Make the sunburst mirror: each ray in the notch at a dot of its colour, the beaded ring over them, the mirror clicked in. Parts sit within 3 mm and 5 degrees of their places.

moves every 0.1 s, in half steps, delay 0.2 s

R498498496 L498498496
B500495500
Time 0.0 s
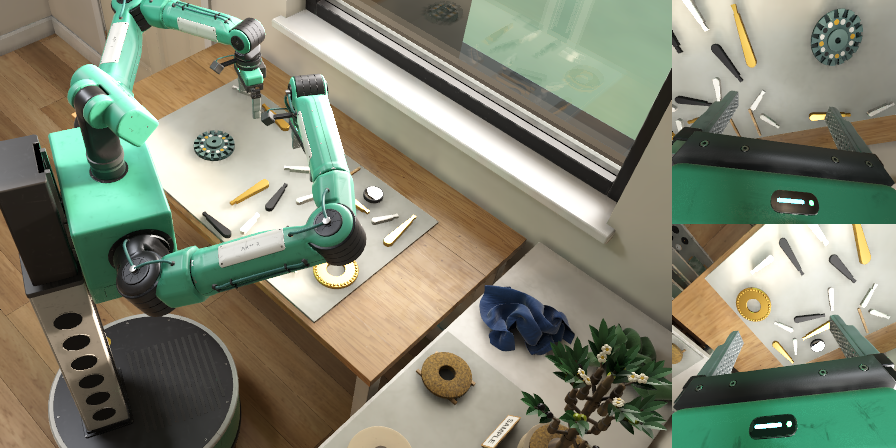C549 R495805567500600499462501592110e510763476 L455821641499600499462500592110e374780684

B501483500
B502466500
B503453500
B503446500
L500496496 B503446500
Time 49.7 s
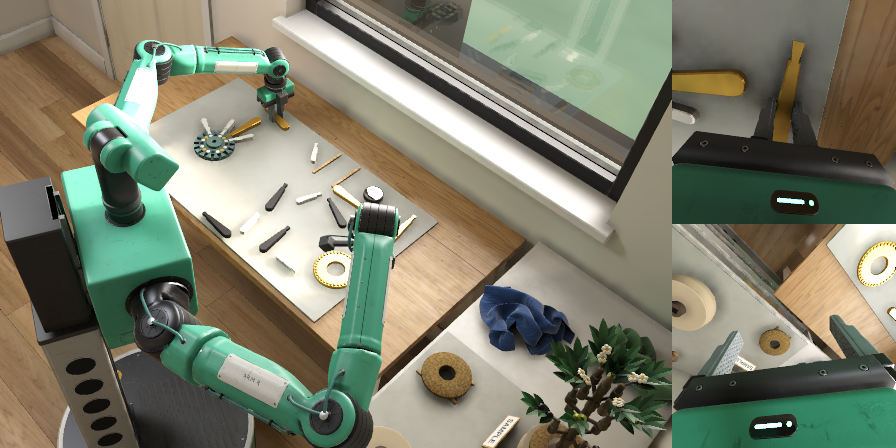C549 R529805473500600500483500599110e512776385 L469880695500600500579500561020e387802656

L486448467500498500500
L475456439500496500500
L465474415500494500500
L457488397500492500500
L454496385498492501500
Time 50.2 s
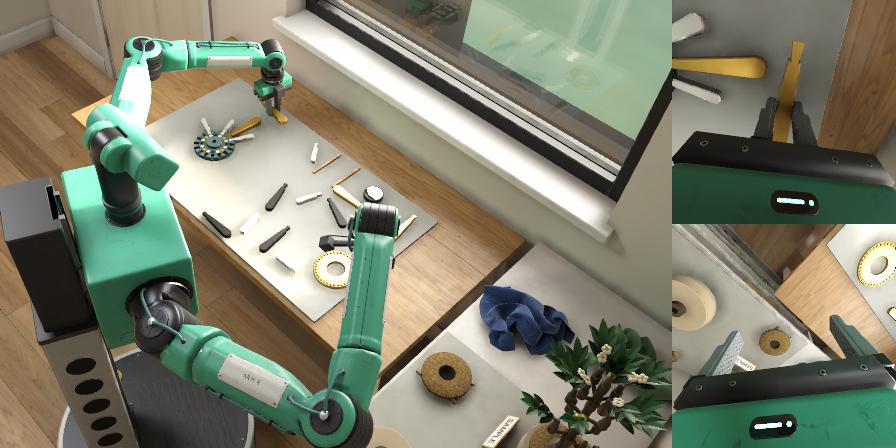C549 R529805473500600500483500599110e512776385 L465870686500600501578499563020e376800656

L452500379498492501500
L452500379498492501500
L452502379498490501500
L456506388498492501500
L461520406498494501500
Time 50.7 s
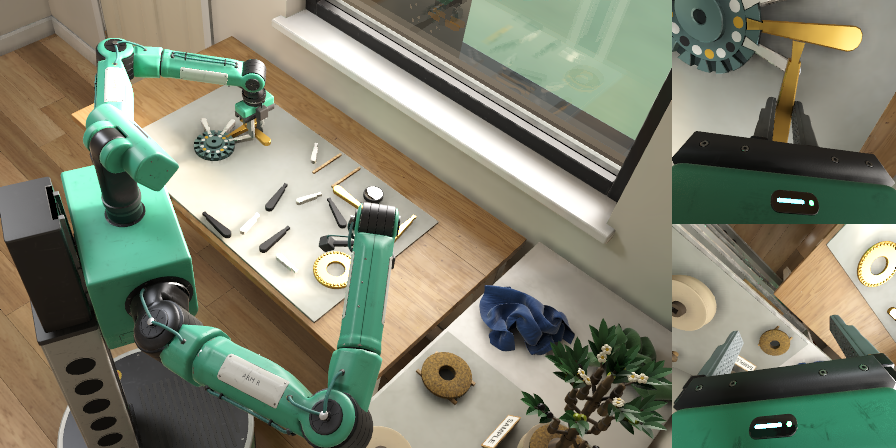C549 R529805473500600500483500599110e512776385 L453869657500600501573499568020e360801653

L472532430498496501500
L483532457
L491524480
L497512493
L498504496499498498500
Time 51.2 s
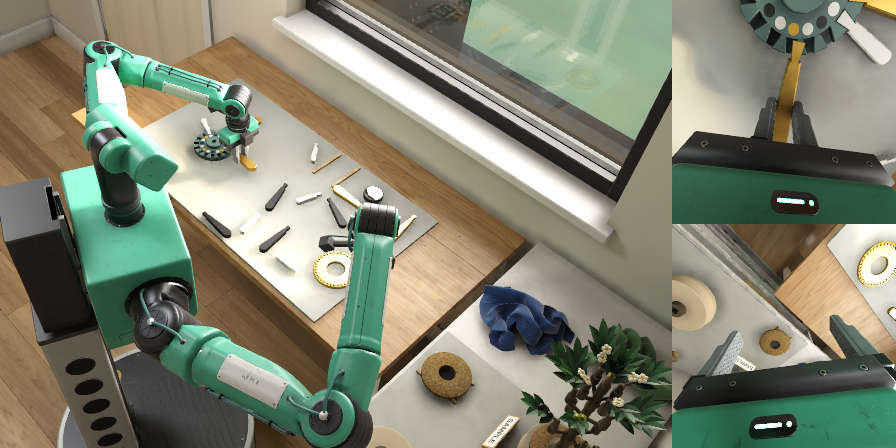C549 R529805473500600500483500599110e512776385 L446875639500600501570500571020e356802652

hold
L497498499500500500500
hold
L500502500
L499508498500502500500
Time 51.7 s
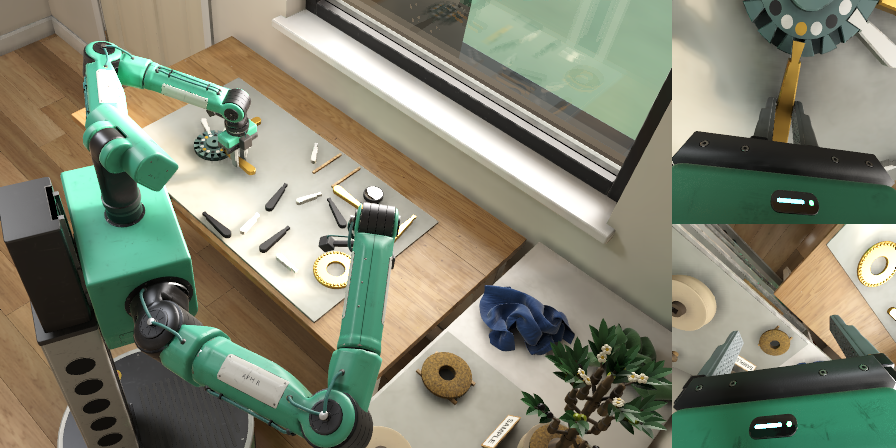C549 R529805473500600500483500599110e512776385 L445877639500600500570500572020e356803652

L497510499
L497510499
L499510498
L499510498
L499508498
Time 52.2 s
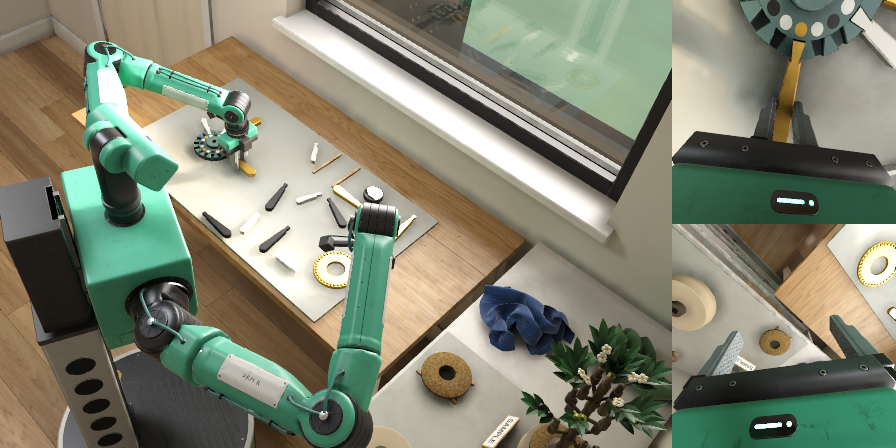C549 R529805473500600500483500599110e512776385 L445879639500600500570500571020e356803652

L499508498
L499506498
hold
hold
hold
